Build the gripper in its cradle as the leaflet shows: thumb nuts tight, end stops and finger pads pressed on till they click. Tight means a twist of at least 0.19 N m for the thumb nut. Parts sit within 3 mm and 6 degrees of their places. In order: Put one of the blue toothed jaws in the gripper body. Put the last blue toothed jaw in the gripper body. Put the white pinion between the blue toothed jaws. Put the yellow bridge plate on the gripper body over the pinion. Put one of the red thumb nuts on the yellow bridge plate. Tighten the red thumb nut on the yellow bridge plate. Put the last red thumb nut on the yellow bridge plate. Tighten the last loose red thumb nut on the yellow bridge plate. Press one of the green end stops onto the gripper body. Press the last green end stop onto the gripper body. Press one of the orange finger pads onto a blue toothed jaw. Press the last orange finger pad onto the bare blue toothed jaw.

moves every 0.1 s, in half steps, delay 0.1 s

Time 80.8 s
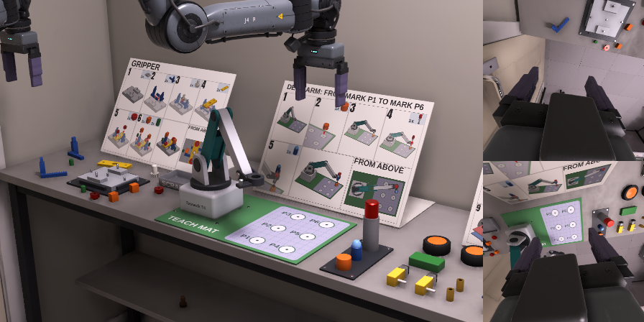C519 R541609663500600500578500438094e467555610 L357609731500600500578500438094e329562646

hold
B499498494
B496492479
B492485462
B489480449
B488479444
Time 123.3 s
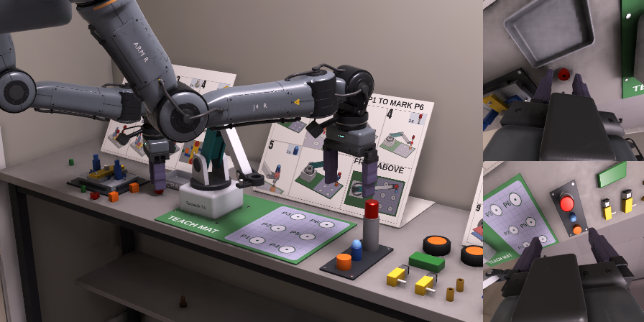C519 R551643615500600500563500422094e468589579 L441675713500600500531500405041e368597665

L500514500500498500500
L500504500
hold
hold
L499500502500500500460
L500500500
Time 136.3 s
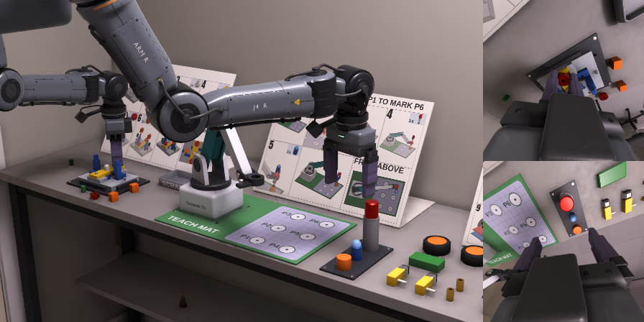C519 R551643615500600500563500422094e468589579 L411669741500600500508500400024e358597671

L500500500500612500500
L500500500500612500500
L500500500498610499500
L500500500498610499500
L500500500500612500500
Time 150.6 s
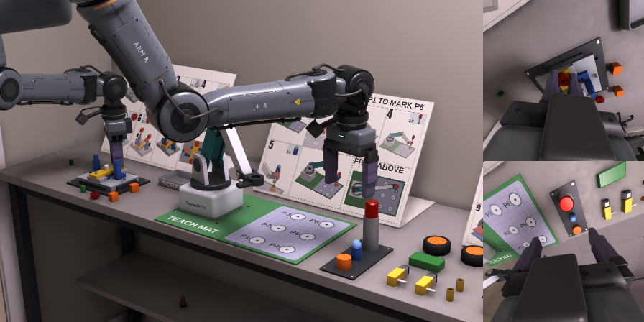C519 R551643615500600500563500422094e468589579 L411670741500600500528500404023e357597673

L499500502500612500500
L499500502500612500500
L499500502500612500500
L499500502500612500500e483484549
L499500502500610500500
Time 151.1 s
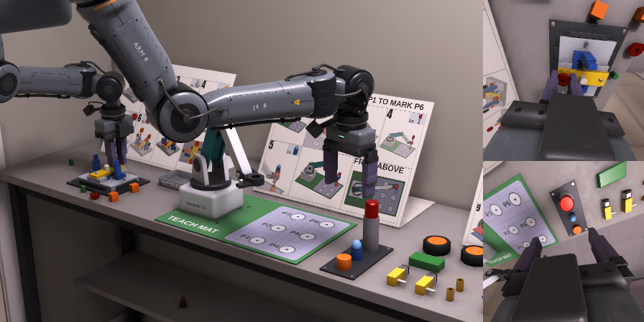C519 R551643615500600500563500422094e468589579 L411670741500600500423500436023e353594684

L499500502500610500500
L499500502500612500500
L499500502500612500500e482474551
L499500502500612500500
L500500500500610500500
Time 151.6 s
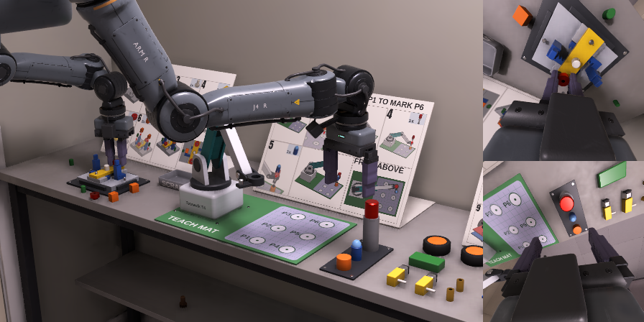C519 R551643615500600500563500422094e468589579 L411670741500600500407500536022e348588699

L499500502500610500500e491472542
L499500502500612500500
L499500502502612501500
L499500502502610501500e497474533
L499500502500610500500
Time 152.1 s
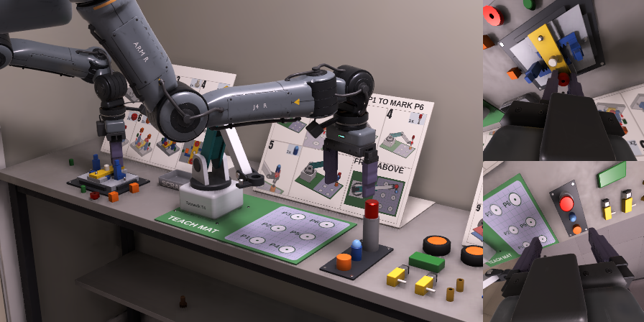C519 R551643615500600500563500422094e468589579 L411670741500600500486500599022e345580711

L499500502500606500500
L497500501500568500500
L497500501500524500500
hold
L499500502502500501500
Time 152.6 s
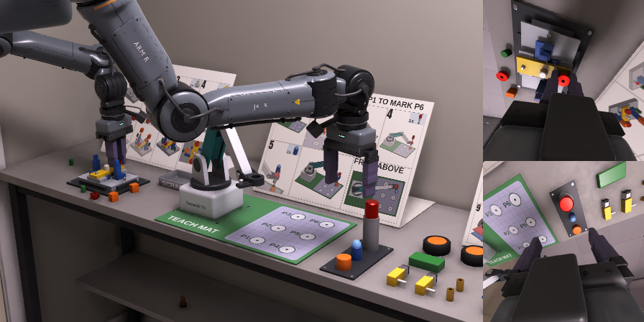C519 R551643615500600500563500422094e468589579 L411670741500600500555500584022e345575717

hold
hold
L499500502500500500514
L497500501500500500508
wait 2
L503500499
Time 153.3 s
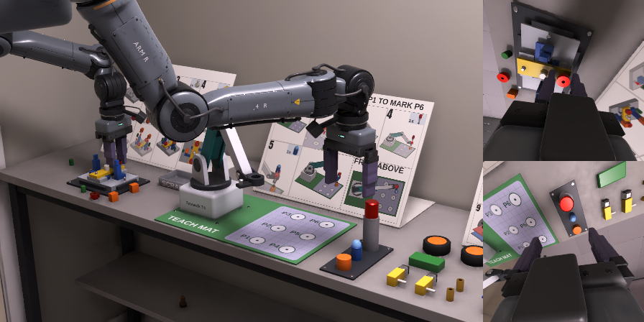C519 R551643615500600500563500422094e468589579 L410670741500600500555500583036e345575717

hold
L502500501500494500500
L502500501500456500500e501504498
L500500500500414500500
L501500498500392500500
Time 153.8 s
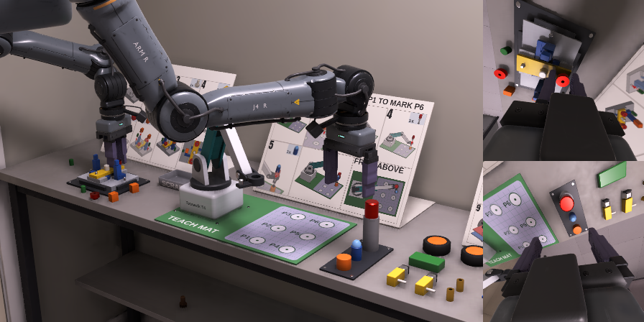C519 R551643615500600500563500422094e468589579 L411670741500600500543500590030e345575717

L501500498500388500500
L500500500502388501500e504526465
L497502501502388501500
L498502499500388500500
L500500500500388500500e510530461
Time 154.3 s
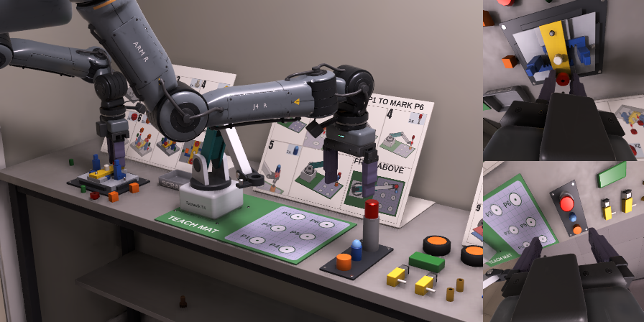C519 R551643615500600500563500422094e468589579 L411670741500600500452500588030e346581709

L502500501500388500500e516536448
L503500499500388500500
L501500498502388501500e519530445
L500500500502390501500
L500502500500390500500
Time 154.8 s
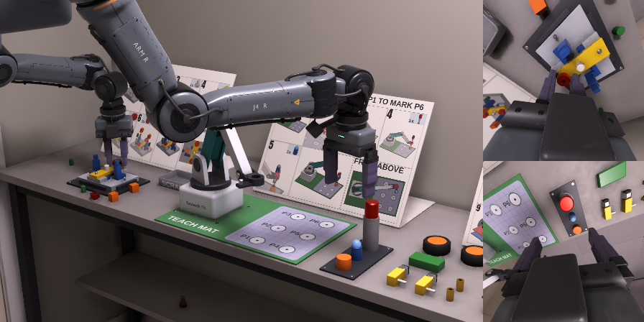C519 R551643615500600500563500422094e468589579 L411670741500600500401500489030e350590696

L500500500500388500500e523522440
L502500501502388501500
L501502498501390503500
L500500500502390501500
L499498502502388501500
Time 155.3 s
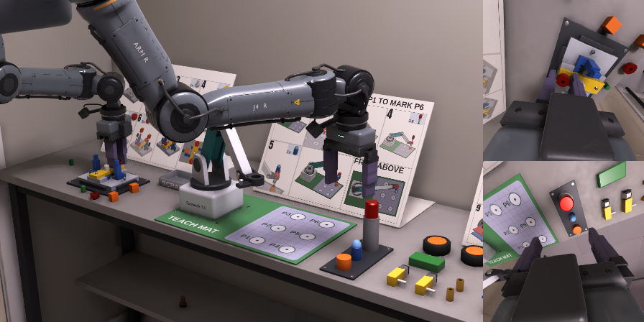C519 R551643615500600500563500422094e468589579 L411670741500600500452500412030e355595681

L500500500500388500500
L502500501500390500500
L500500500502390501500
L500498500502394501500
L500500500502432501500
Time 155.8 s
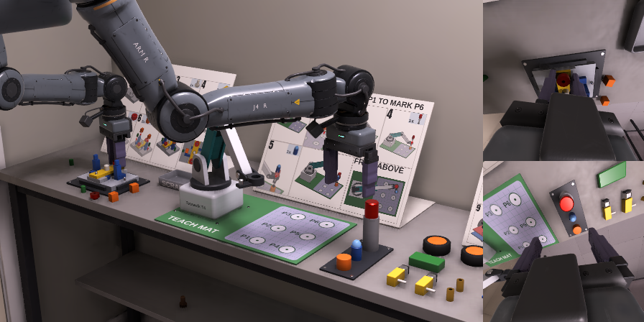C519 R551643615500600500563500422094e468589579 L411670741500600500563500423030e359597671

L502500501502476501500
hold
hold
L500500500500502500483
hold
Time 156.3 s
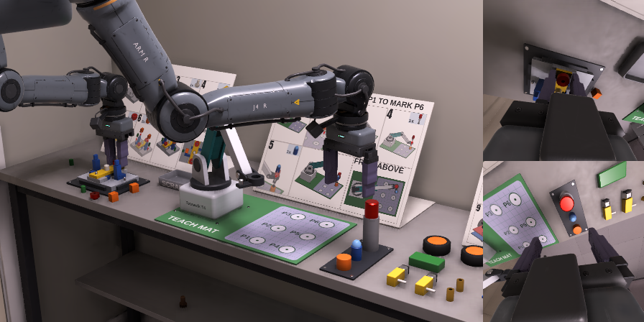C519 R551643615500600500563500422094e468589579 L411670741500600500584500445030e359597670

hold
hold
hold
hold
L500500500500504500500
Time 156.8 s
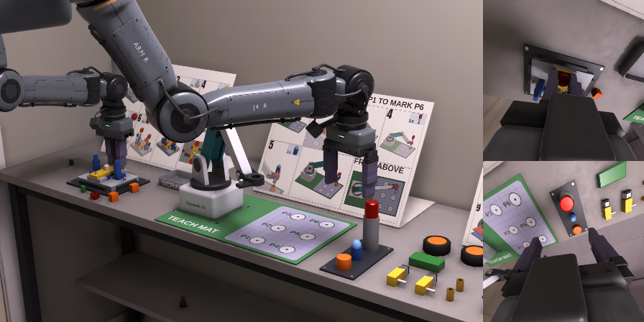C519 R551643615500600500563500422094e468589579 L411670741500600500583500445022e359597670

L500500500500540500500
L500500500500582500500
L500500500500602500500
L500500500500606500500
L499500502500606500500
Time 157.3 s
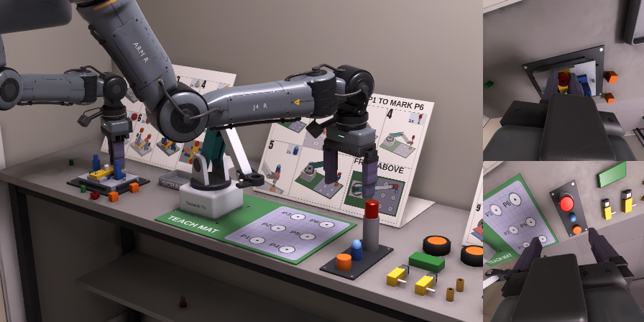C519 R551643615500600500563500422094e468589579 L411670741500600500536500407022e357597672

L499500502500606500500
L499500502500606500500
L499500502500606500500
L499500502500606500500
L499500502500606500500
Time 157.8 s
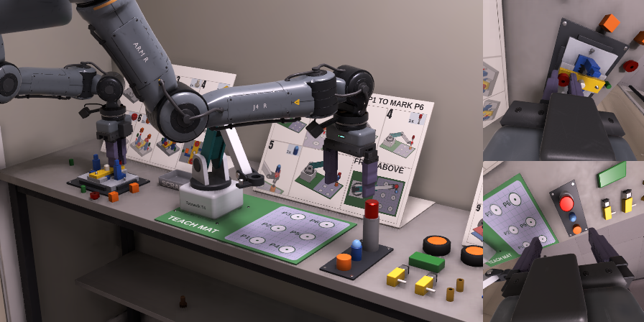C519 R551643615500600500563500422094e468589579 L411670741500600500440500420022e354595682

L499500502500606500500
L499498502500606500500e480478552
L499498502500606500500
L499498502500606500500
L497498501500606500500
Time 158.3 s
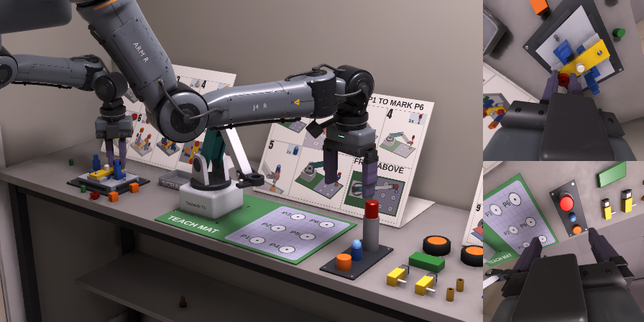C519 R551643615500600500563500422094e468589579 L411670741500600500400500508022e349589697

L497498501500604500500e487474540
L497498501500596500500
L497498501500588500500
L499498502500584500500
L498498504500578500500e497484523
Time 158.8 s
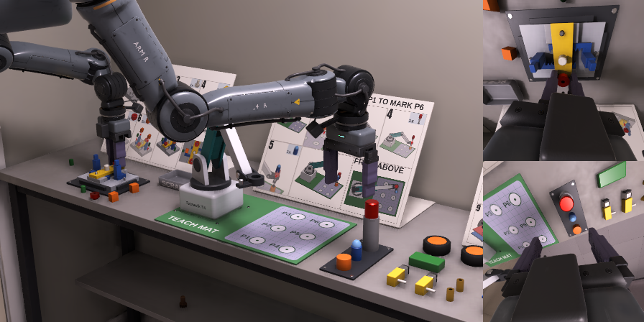C519 R551643615500600500563500422094e468589579 L411670741500600500444500583025e346582708

L499500502500550500500
hold
hold
hold
L499500502502520501500
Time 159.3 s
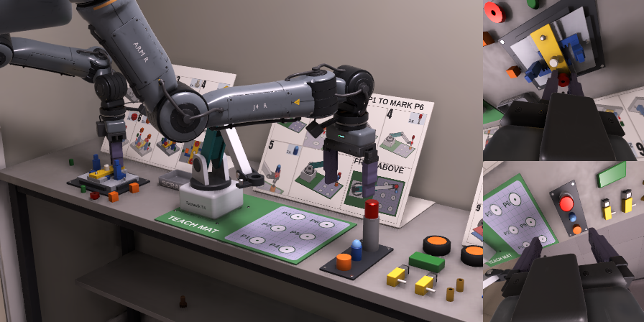C519 R551643615500600500563500422094e468589579 L411670741500600499471501596023e346580711

L499500502502540501500
L499500502500548500500
L499500502500546500500
L497498501500530500500
L497498501500512500500
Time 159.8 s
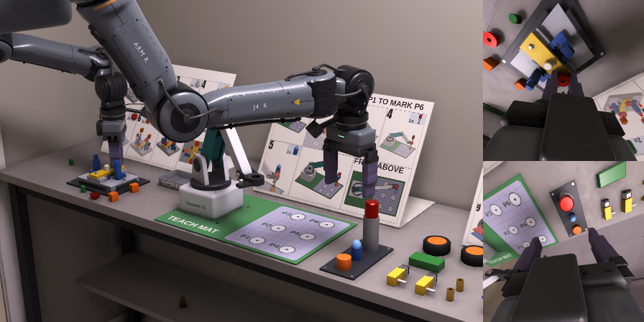C519 R551643615500600500563500422094e468589579 L411670741500600500504500600024e345578714

hold
hold
L499498502500502500514
L499498502500502500508
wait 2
L500500500
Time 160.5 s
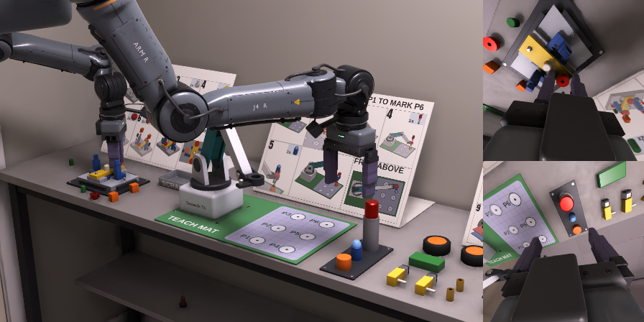C519 R551643615500600500563500422094e468589579 L411670741500600500507500600038e345577714

hold
hold
hold
L500492500
L500476500
L499460497500496500500
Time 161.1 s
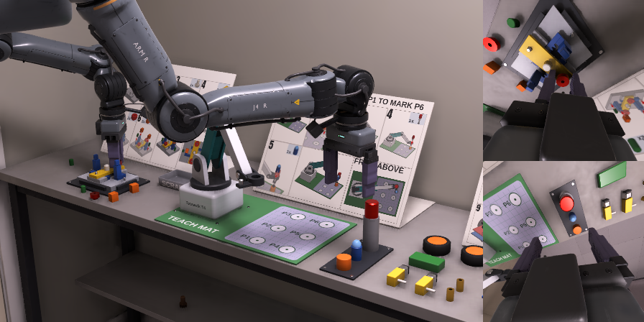C519 R551643615500600500563500422094e468589579 L411670741500600500507500600032e345577715

L498446490500490500500
L493452475500476500500e482488507
L487478455500456500500e474484510
L483500438499440502500e470482513
L481508429499432502500e472480514
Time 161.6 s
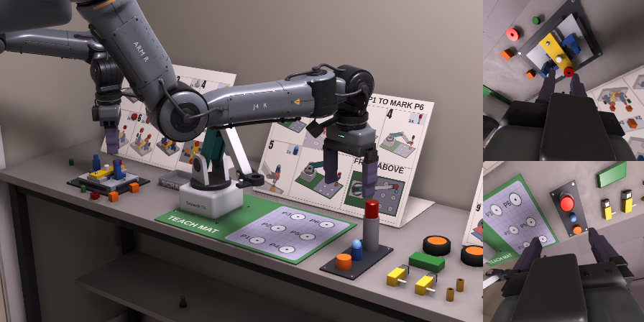C519 R551643615500600500563500422094e468589579 L410659737500600500493500600032e340574717

L480510426500428500500e471488503
L478512425498426499500e470506483
L478512425498430499500
L481510433500436500500
L486516446500446500500
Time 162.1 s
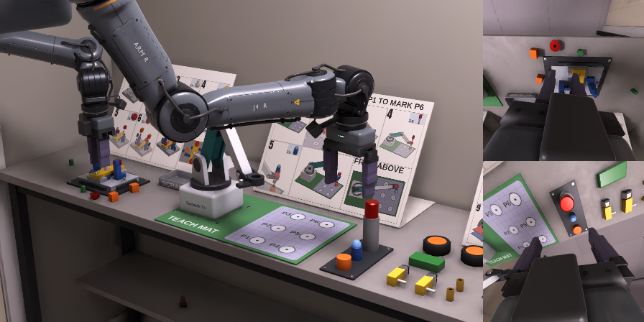C519 R551643615500600500563500422094e468589579 L403662715500600500429500570032e332573715

L491526461500460500500
L493534475500476500500
L496540489500490500500
L499538497
L500530500500500500500
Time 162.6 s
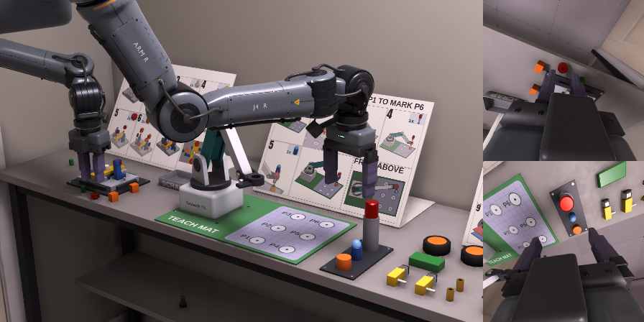C519 R551643615500600500563500422094e468589579 L401669706500600500410500544032e329577708

L500518500
hold
hold
L499500502
hold
hold
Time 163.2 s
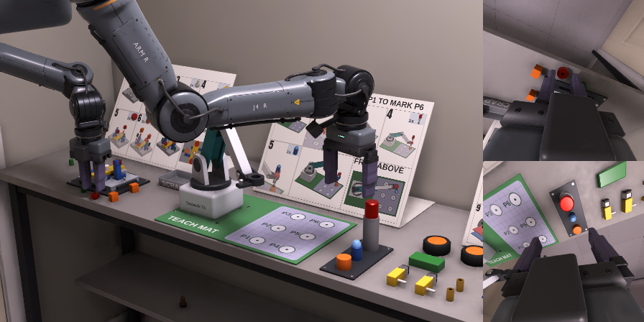C519 R551643615500600500563500422094e468589579 L401674706500600500410500544032e329578708

hold
L500510500500492500500
L503522499500484500500
L503528499500488500500
L500526500
L500514500
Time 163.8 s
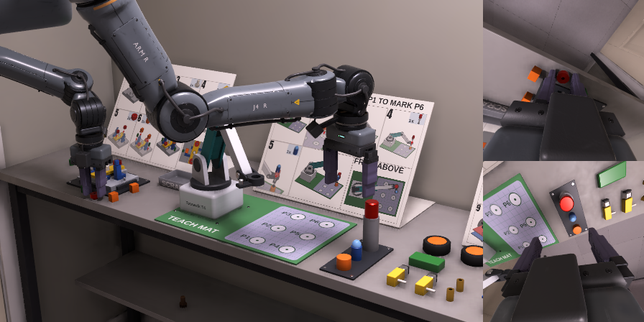C519 R551643615500600500563500422094e468589579 L401678706500600500407500537032e330580706

L500504500
hold
hold
L500500500500500500468
hold
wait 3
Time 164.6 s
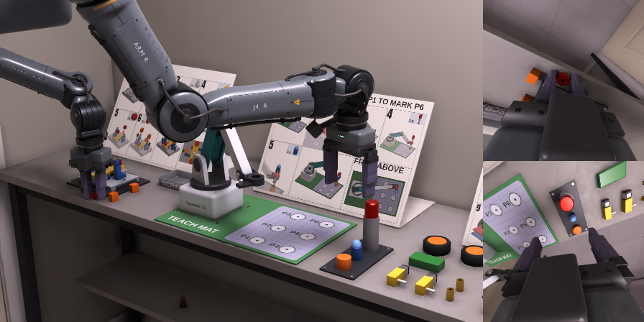C519 R551643615500600500563500422094e468589579 L401680706500600500407500537024e330580706

hold
L500492500500498500500
L499480502500494500500
L499474506500480500500
L500476511500458500500
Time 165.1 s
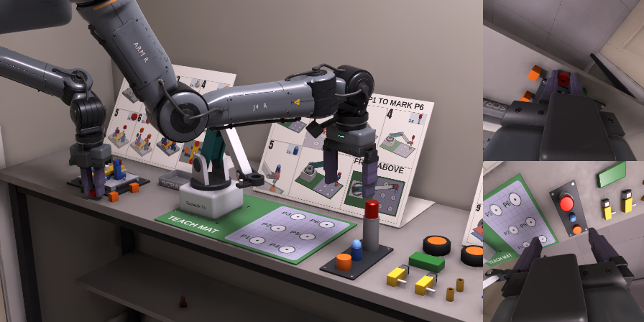C519 R551643615500600500563500422094e468589579 L401677706500600500406500533024e330580706

L499480513500438500500e492512477
L497484516500420500500e494518469
L498486521500412500500e496518468
L499484523500410500500e501518468
L499484522500408500500e506520466
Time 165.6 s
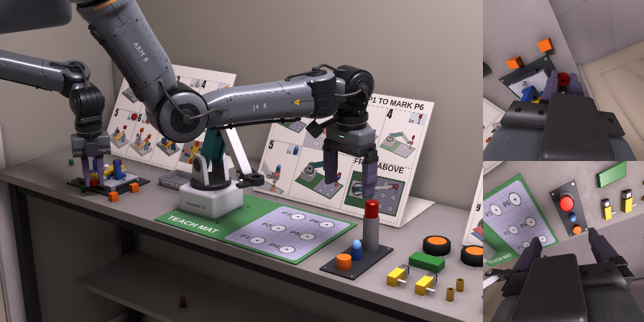C519 R551643615500600500563500422094e468589579 L401672711500600500406500466024e328583700

L498484521499408502500e509522465
L498484521499408502500e513522464
L498484521502408501500e516522463
L498486521502408501500e520522463
L498484521500408500500
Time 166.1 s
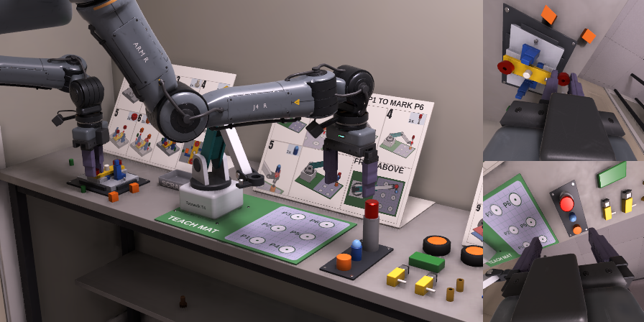C519 R551643615500600500563500422094e468589579 L400667717500600500467500406024e330588690

L499484522500408500500e521510487
L499484523500408500500e506494522
L498484525500410500500e493478551
L497484523500412500500e487470560
L497486518500420500500e490472548
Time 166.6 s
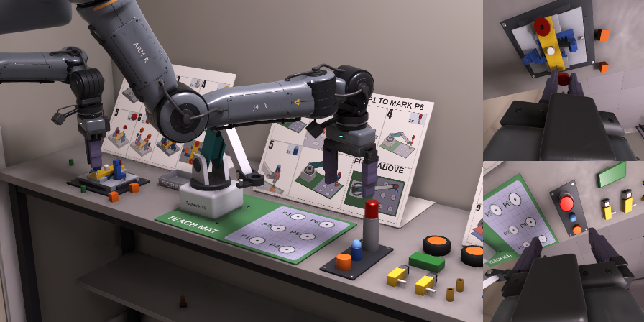C519 R551643615500600500563500422094e468589579 L400663722500600501543500410024e333589691

L499490513498432499500e494480534
L500502511498452499500e494484528
L499520506500470500500e493486521
L498530504500484500500e493490512
L500528500
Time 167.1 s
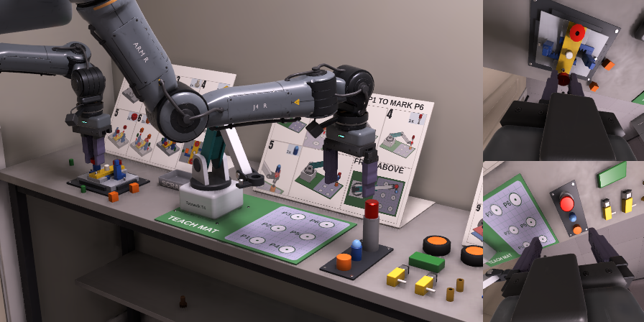C519 R551643615500600500563500422094e468589579 L399663726500600500584500446024e331583701

L500516500
L500508500
hold
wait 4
L501502498
L501504498
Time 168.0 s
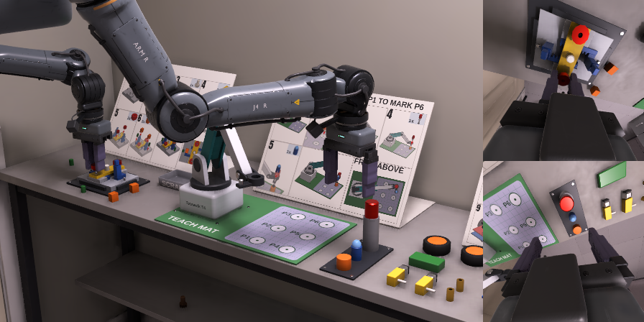C519 R551643615500600500563500422094e468589579 L399667726500600500585500448024e330583701

L500506500
L500506500
L502506501
L500506500
hold
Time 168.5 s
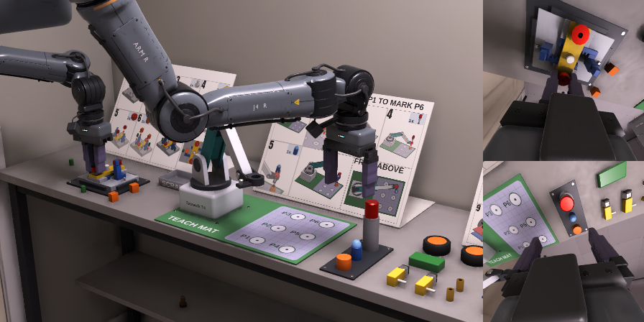C519 R551643615500600500563500422094e468589579 L399669726500600500585500448024e330583701

hold
L500500500500546500500
L499500502500596500500
L499500502500612500500
L499500502502612501500
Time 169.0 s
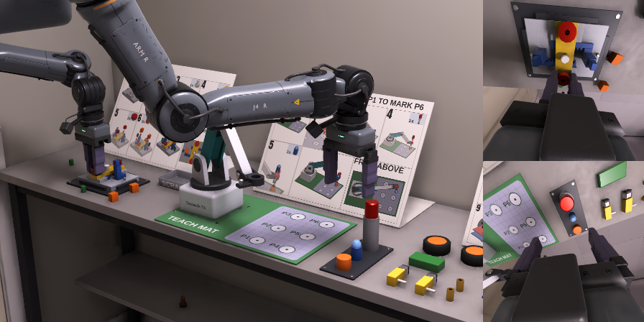C519 R551643615500600500563500422094e468589579 L399669726500600500562500422024e330580705

L499500502502614501500
L499500502500614500500
L499500502500614500500
L499500502502614501500
L499500502502614501500
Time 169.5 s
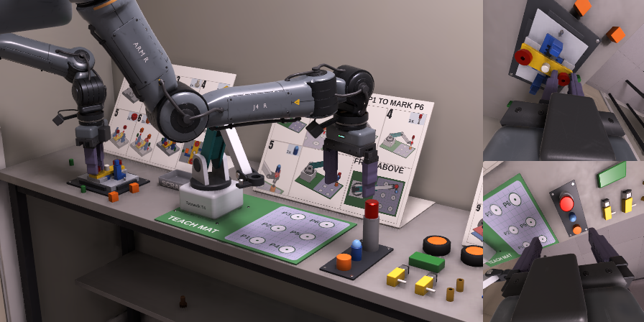C519 R551643615500600500563500422094e468589579 L399669726500600500460500408024e330573715

L499500502500612500500
L499500502500612500500
L501500503500614500500
L501500503500614500500
L501500503502614501500
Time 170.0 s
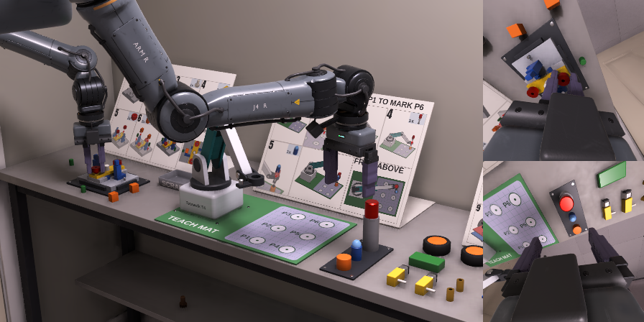C519 R551643615500600500563500422094e468589579 L399669726500600500400500492024e332566722

L501500503502614501500
L501500503500614500500
L501500503500614500500
L502500501502614501500
L502500501502614501500
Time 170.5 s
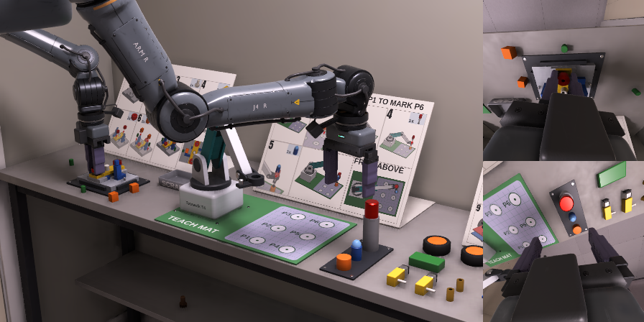C519 R551643614500600500563500422094e468589579 L399669726500600500447500585024e335561727

L502500501500612500500
L500500500500612500500
L500500500500614500500
L500500500500614500500
L500500500502606501500
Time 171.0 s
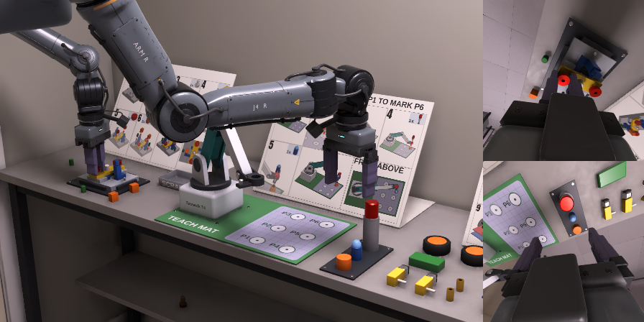C519 R551643615500600500563500422094e468589579 L399669726500600500550500587024e338557730

L500500500502566501500
L501500503500524500500
hold
hold
L502500501500498500515
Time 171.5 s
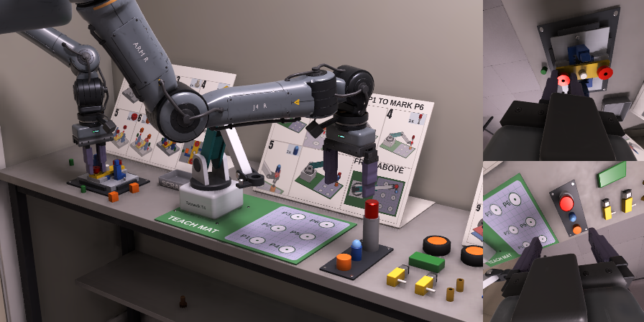C519 R551643614500600500563500422094e468589579 L399669726500600500586500551024e339555732

L502500501500498500506
hold
hold
L500500500500492500500
L500500500500454500500
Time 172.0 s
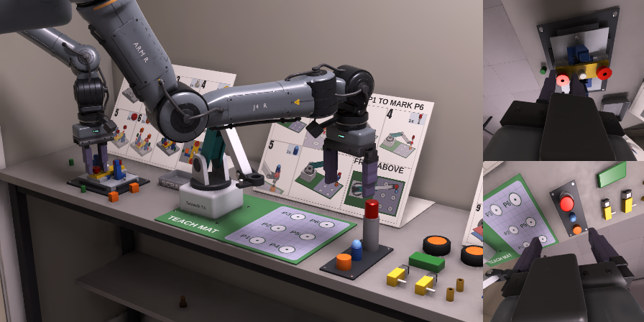C519 R551643615500600500563500422094e468589579 L400669726500600500585499552030e339555732

L498500499500412500500
L498502499500392500500
L500500500500390500500
L501500503500390500500
L499500502500390500500
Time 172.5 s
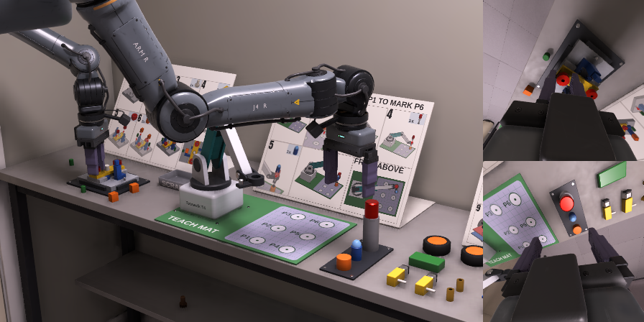C519 R551643615500600500563500422094e468589579 L399669726500600500526500597030e337558729

L498500499500390500500
L498500499500388500500
L500500500500388500500
L500500500500390500500
L500500500500390500500
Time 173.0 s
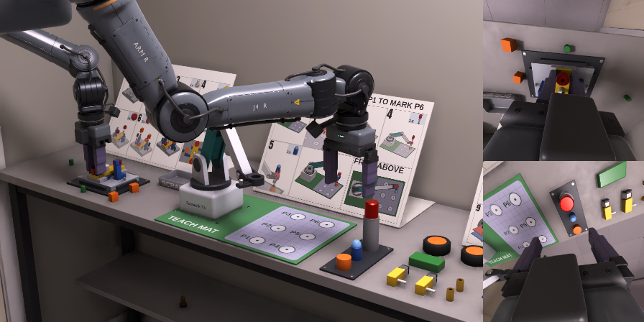C519 R551643615500600500563500422094e468589579 L399669726500600500428500569030e334562726

L499500502502390501500
L500500500502390501500
L501500498500388500500
L498500499501388498500e488524473
L497500501500390500500
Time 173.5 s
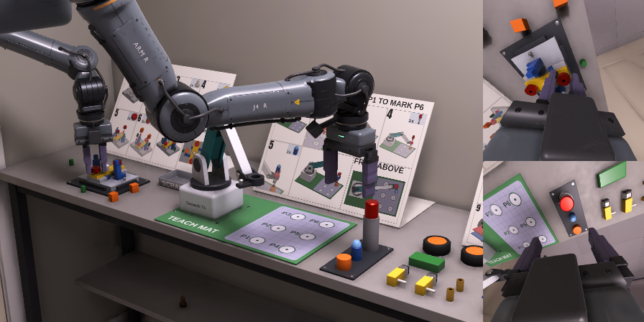C519 R551643615500600500563500422094e468589579 L399669726500600500404500472030e332567721

L499500497500390500500
L503500499500390500500
L503500499500390500500
L500500500500390500500
L500500500500390500500
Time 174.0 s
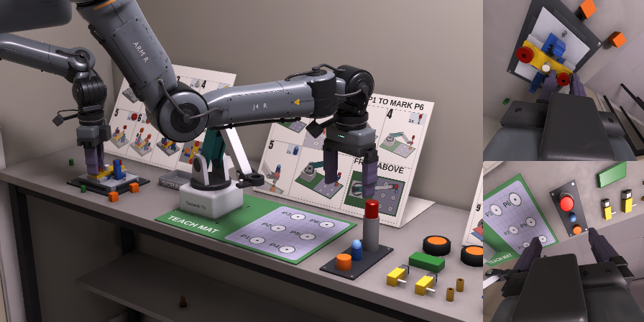C519 R551643615500600500563500422094e468589579 L399669726500600500488500401030e330574713

L500500500500388500500
L500500500500388500500
L500500500500390500500
L500500500500390500500
L500500500500398500500
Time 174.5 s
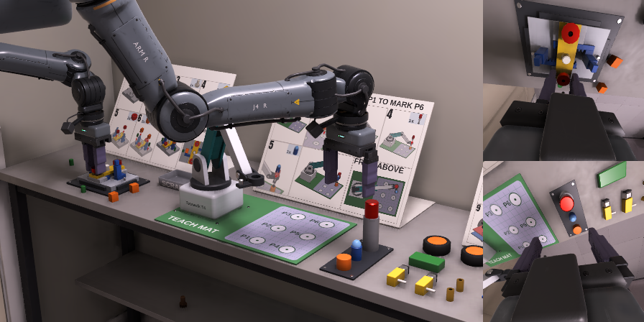C519 R551643615500600500563500422094e468589579 L399669726500600500581500441030e330581704

L501502498500436500500
hold
L499500502
hold
L500500500500500500485
